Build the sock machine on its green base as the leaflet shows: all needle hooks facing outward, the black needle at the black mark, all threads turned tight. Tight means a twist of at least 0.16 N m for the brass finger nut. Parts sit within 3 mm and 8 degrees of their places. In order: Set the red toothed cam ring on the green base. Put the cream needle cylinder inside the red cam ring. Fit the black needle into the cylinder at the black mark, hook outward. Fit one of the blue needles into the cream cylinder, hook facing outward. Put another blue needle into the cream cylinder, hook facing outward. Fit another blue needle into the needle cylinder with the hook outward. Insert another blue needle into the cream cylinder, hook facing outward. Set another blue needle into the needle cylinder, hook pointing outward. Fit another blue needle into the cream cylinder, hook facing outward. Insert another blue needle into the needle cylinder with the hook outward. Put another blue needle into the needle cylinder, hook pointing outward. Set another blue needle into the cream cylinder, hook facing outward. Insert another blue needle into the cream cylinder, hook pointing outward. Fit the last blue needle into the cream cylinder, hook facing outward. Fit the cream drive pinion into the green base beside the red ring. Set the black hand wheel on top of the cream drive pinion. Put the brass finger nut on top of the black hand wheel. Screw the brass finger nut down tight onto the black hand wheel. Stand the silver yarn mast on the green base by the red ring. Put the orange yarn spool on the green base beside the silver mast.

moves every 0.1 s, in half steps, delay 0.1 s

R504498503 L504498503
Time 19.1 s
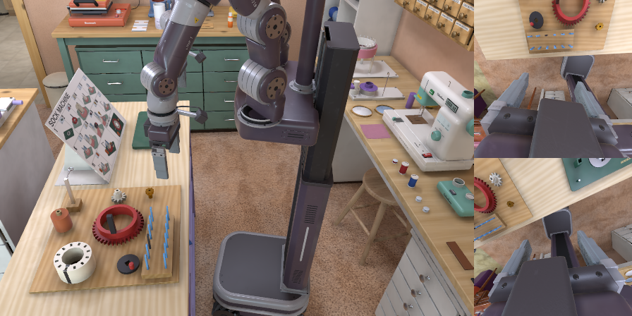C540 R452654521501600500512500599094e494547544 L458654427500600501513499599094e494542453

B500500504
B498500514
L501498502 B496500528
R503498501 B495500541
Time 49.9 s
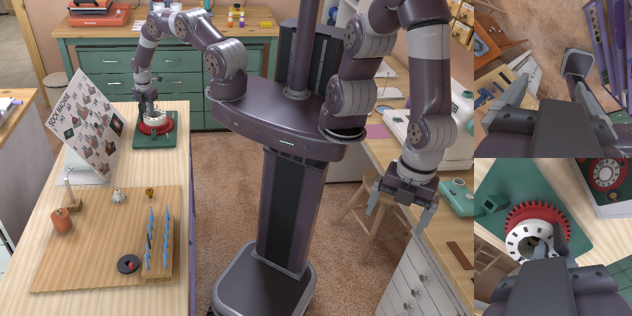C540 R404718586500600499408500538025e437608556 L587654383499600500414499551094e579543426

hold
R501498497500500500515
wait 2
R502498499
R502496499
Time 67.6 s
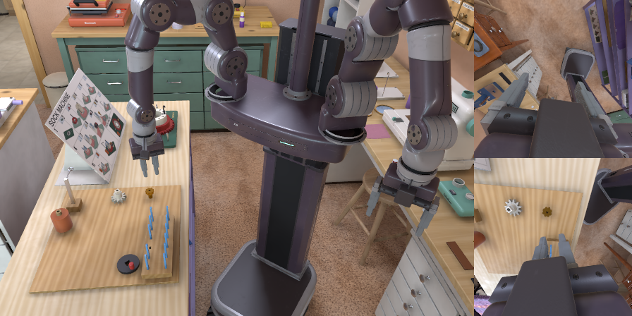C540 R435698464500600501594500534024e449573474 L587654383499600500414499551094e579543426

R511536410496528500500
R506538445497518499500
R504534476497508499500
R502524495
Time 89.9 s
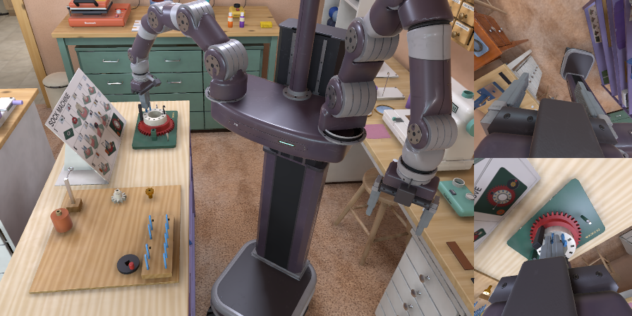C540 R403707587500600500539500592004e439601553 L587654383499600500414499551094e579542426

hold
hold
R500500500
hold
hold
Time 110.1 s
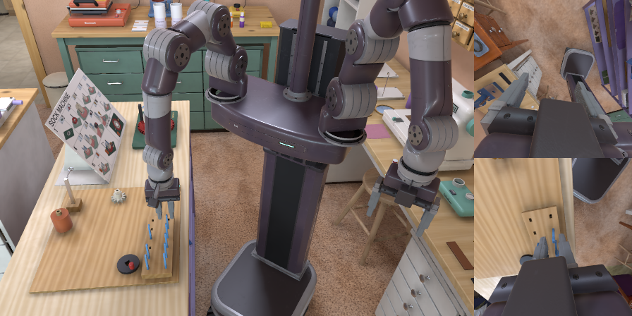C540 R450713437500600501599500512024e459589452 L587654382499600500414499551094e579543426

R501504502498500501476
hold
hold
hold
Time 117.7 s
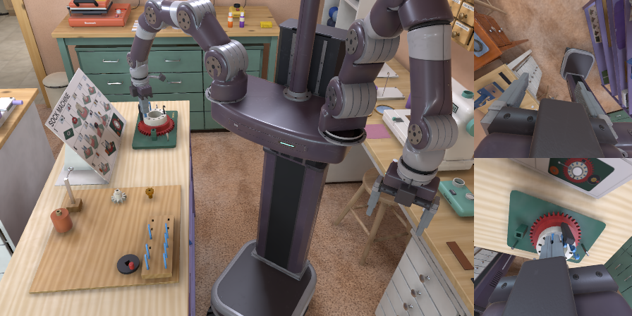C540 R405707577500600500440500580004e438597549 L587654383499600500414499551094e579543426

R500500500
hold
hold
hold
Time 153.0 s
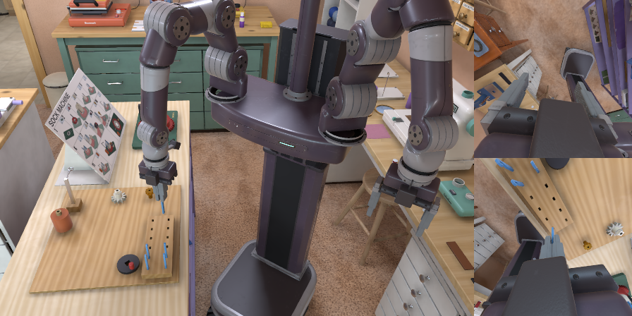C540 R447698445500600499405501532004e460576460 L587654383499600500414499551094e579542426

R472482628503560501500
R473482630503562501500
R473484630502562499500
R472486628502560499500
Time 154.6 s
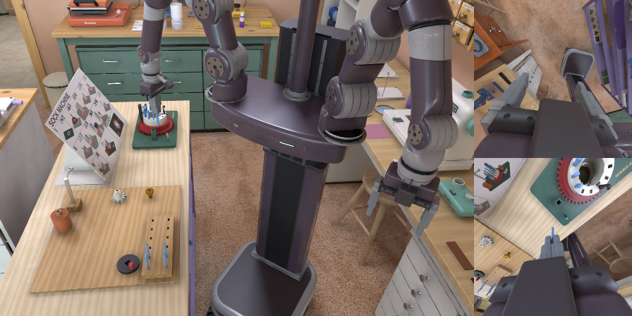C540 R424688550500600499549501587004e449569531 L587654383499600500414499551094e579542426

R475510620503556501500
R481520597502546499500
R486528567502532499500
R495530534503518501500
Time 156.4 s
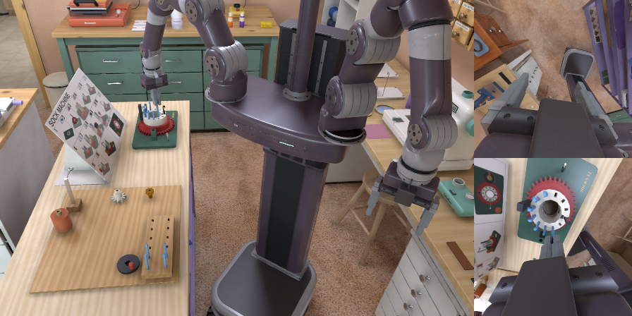C540 R419696574500600500580500559004e447582548 L587654383499600500414499551094e579542426

hold
R501500497
R501502497
R501504497
R502506499
R502508499
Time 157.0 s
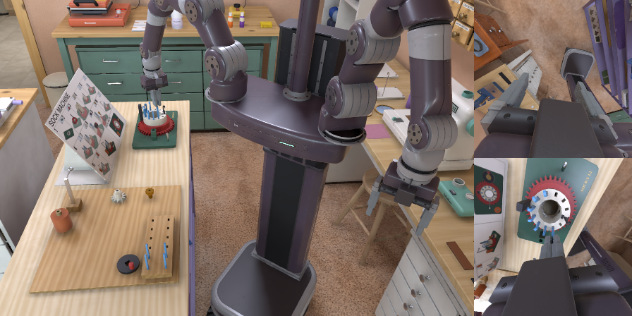C540 R419697574500600500580500559004e447582548 L587654383499600500414499551094e579542426

R502510499
R502510499502502499500
R501512497
R499512498500500500500
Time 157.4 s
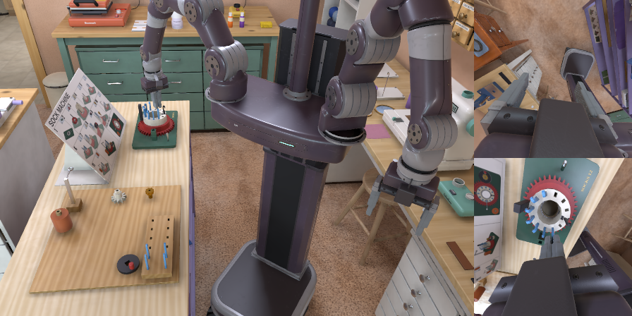C540 R419699574500600500581500559004e446584548 L587654383499600500414499551094e579542426

R500510500
R502508499
R501510497
R501510497
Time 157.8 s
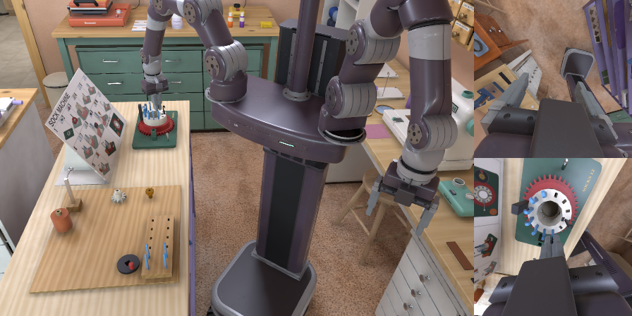C540 R419702574500600500581500559004e446586549 L587654383499600500414499551094e579542426

R502510499
R502510499
R501510497
R501510497
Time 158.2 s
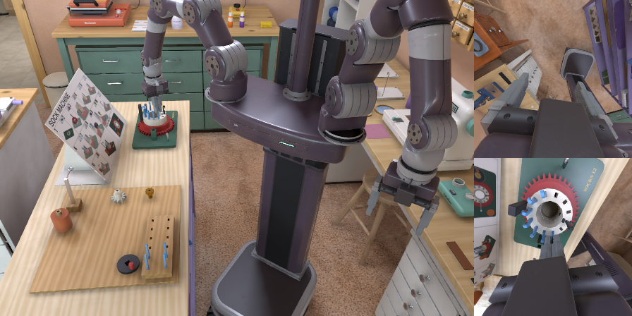C540 R419704574500600500581500559004e445588549 L587654383499600500414499551094e579542426

R502510499
R502510499
R501510497
R501508497
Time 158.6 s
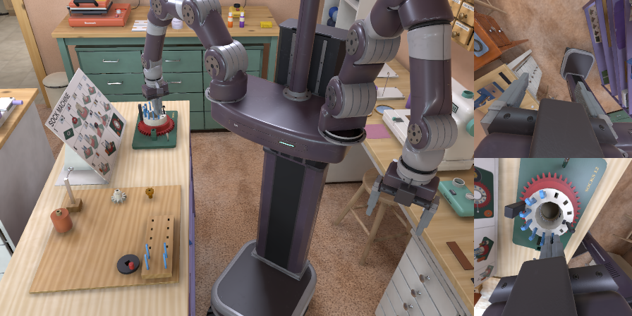C540 R419707574500600500581500559004e444590550 L587654383499600500414499551094e579542426

hold
hold
hold
R500498500
hold
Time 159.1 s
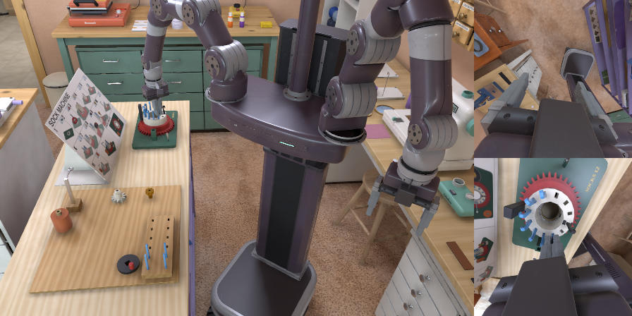C540 R419707574500600500581500559004e444590550 L587654383499600500414499551094e579542426

hold
hold
R501500497500500500510
R501500497500500500506
hold
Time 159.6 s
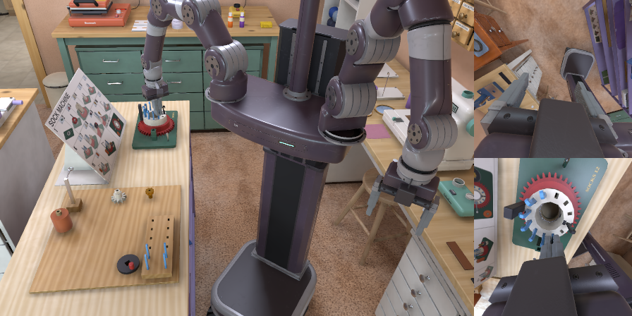C540 R419707574500600500581500559010e444591550 L587654383499600500414499551094e579542426

R500492500
R502484499
R502472499
R501458497
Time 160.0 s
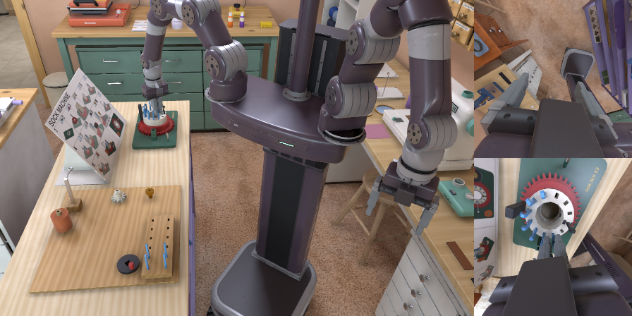C540 R419706574500600500581500559010e444589550 L587654383499600500414499551094e579542426

R504454480500502500500
R508456454500504500500
R511466419500506500500
R514474388500510500500
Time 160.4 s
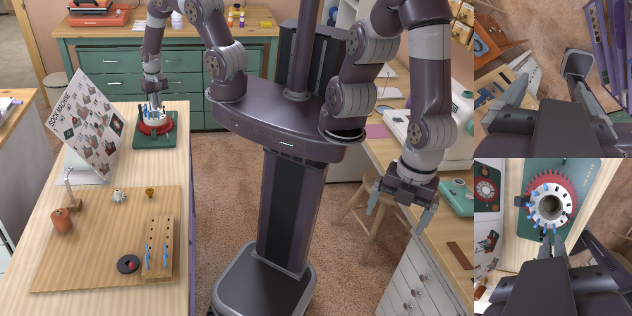C540 R420698570500600500582500558010e446581546 L587654383499600500414499551094e579542426

R518484370498512501500
R520488365498512501500
R520492365497512499500
R518496366497512499514
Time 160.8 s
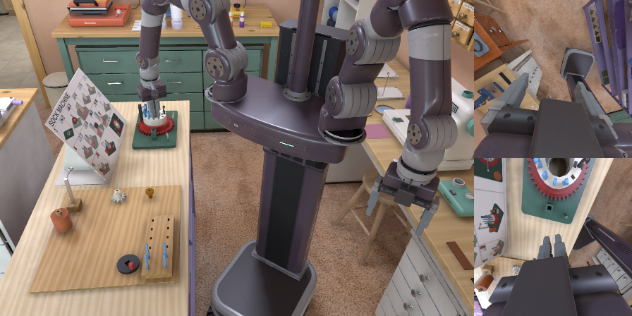C540 R423694545500600501586500551010e446573531 L587654383499600500414499551094e579542426

R520500365497512499500
R520500365497512499500
R520500365498510501500
R520502365496510502500
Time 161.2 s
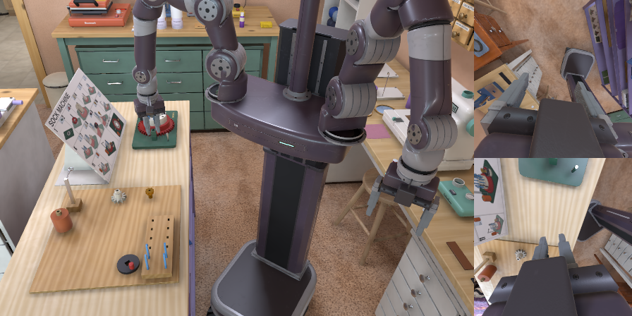C540 R427693517500600501590499543024e444569513 L587654383499600500414499551094e579542426

R520502365496512500500
R520504365497512499500
R520504365497512499500
R520506365496512500500
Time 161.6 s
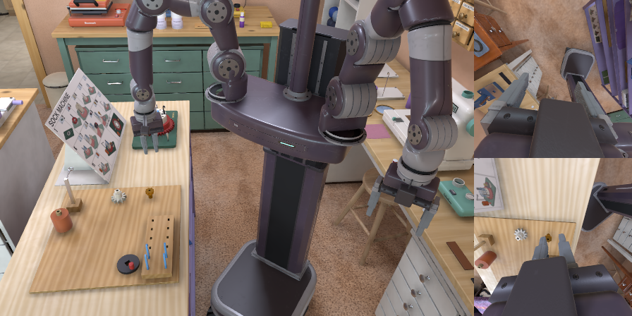C540 R430694489500600502593499536024e445569492 L587654383499600500414499551094e579542426

R522506364496512500500
R520506365497512499500
R520508365497512499500
R522510364496512500500
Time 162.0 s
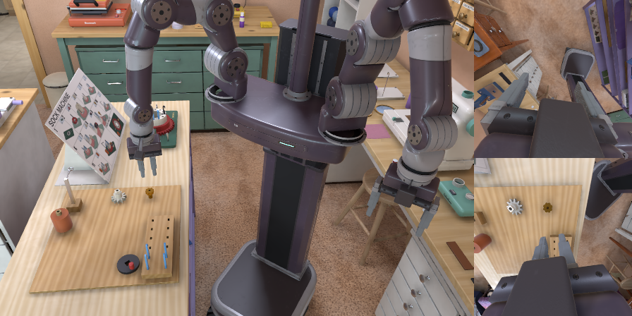C540 R434695461500600502596500528024e450572472 L587654382499600500414499551094e579542426

R520510365496512500500
R519512368497512499500
R520518369497510499500
R519524372496510500500
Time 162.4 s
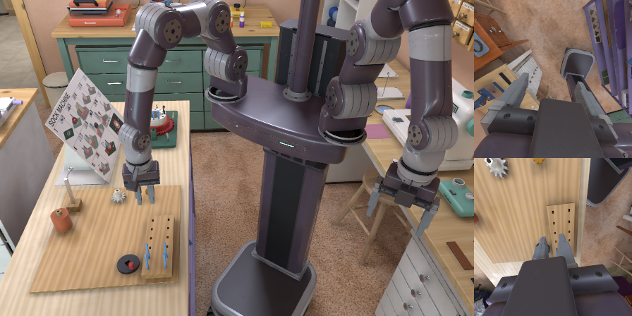C540 R438697433500600502598500519024e456578456 L587654382499600500414499551094e579542426

R516530394496510500500
R513534422
R507534456497504499500
R504530485
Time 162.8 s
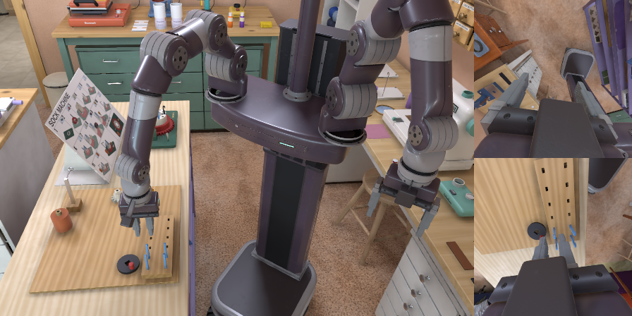C540 R441704411500600501599500513024e459589444 L587654382499600500414499552094e579542426

R499520498
hold
hold
hold
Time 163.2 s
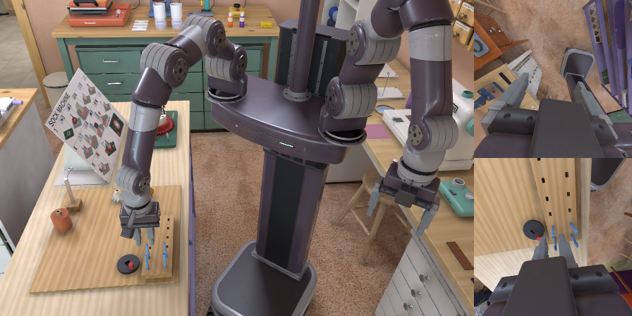C540 R442708408500600501599500512024e459593442 L587654382499600500414499551094e579542426

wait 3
R500498504
R498498505
hold
hold
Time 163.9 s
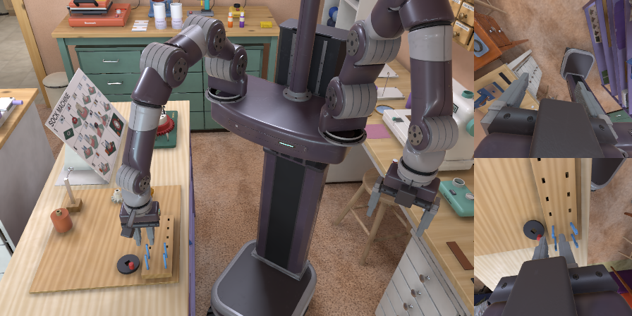C540 R442708409500600501599500512024e459593442 L587654382499600500414499551094e579542426

R501516502
R500534500
R501536502
R501526502
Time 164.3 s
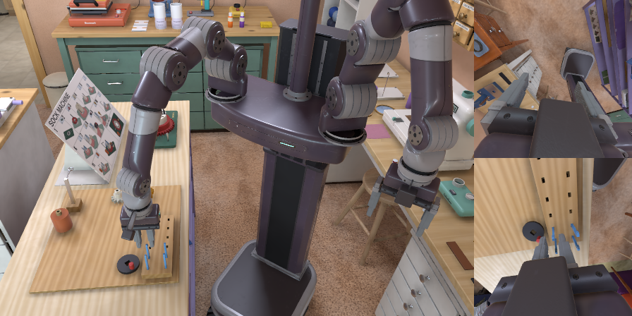C540 R441712409500600501599500512024e459596441 L587654382499600500414499551094e579542426

R501512502498500501500
R502504504498500501476
hold
R499498503
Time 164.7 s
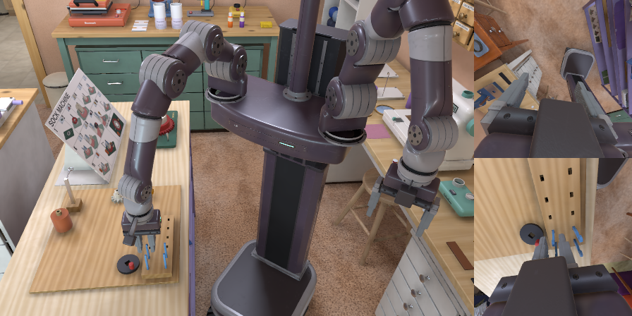C540 R442715409500600500599500512018e458599441 L587654382499600500414499551094e579542426

hold
R498496501
R500490500
R500480500
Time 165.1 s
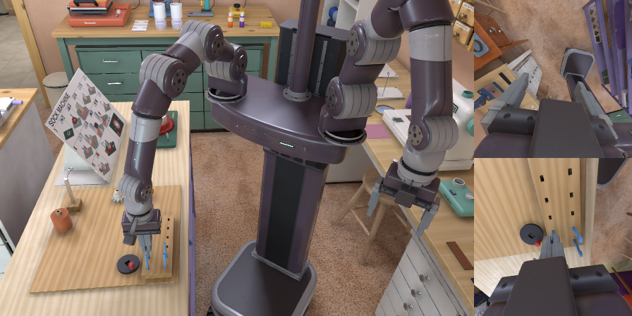C540 R442715409500600500599500512004e458599441 L587654382499600500414499551094e579542426

R499466503
R499454507
R502450530500510500500
R505452560500522500500
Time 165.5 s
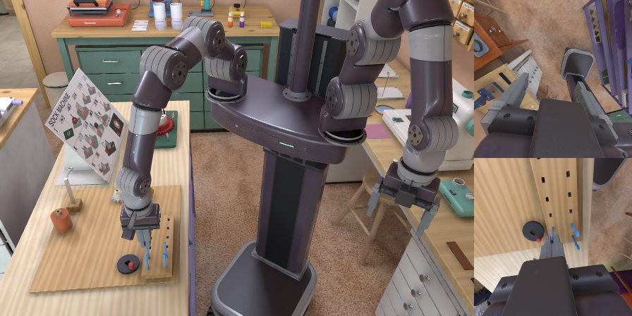C540 R441709409500600500599500512004e459594442 L587654382499600500414499551094e579542426

R508456597501532497500
R509464623501540497500
R509470636502546499500
R507476640502548499500
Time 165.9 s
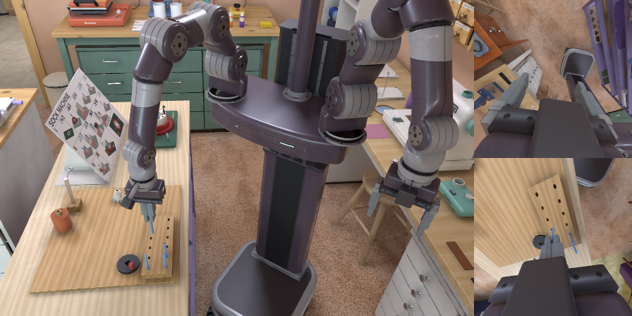C540 R443700427500600499600500490004e459580453 L587654382499600500414499551094e579542426

R502480640502548499500
R500482640504548498500
R499482641504550500500
R497484642503550501500e489478595 Le502500499
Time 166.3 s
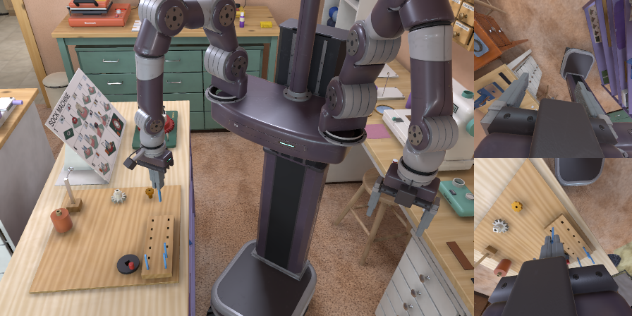C540 R444696455500600499590499457004e455571468 L587654382499600500414499551094e579542426

R494484641502548499500e499484606
R490484641502548499500e510488614 Le498502505
R488486642502550499500e505490609
R485486641502548499500e500490603
